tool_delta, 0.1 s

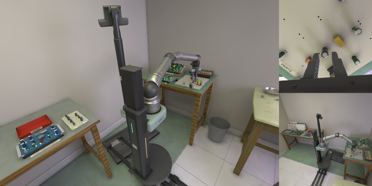R 553 560 1278, -1 100 0, 98 1 20, 26. Base. Camera 607, -4 47 88, 100 8 0

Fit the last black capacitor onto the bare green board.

R500499512500500499500 B500500500
